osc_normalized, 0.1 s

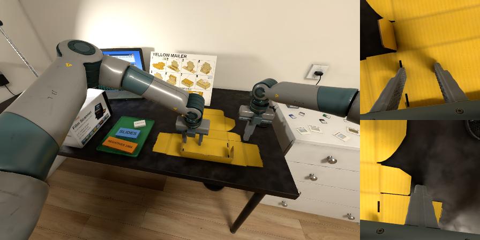R 701 -189 20, 0 0 -100, -1 -100 0, 0. L 625 61 17, 28 0 -96, -1 -100 0, 58. Base. Head 12 40. Camera 136 17 559, 75 16 -64, 21 -98 0

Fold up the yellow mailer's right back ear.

[0.016, 0.005, -0.016, 0.000, 0.000, 0.014, 0.99, 0.000, 0.000, 0.000, 0.000, 0.000, 0.000, 0.09, 0.000, 0.000, 0.000, 0.000, 0.000]
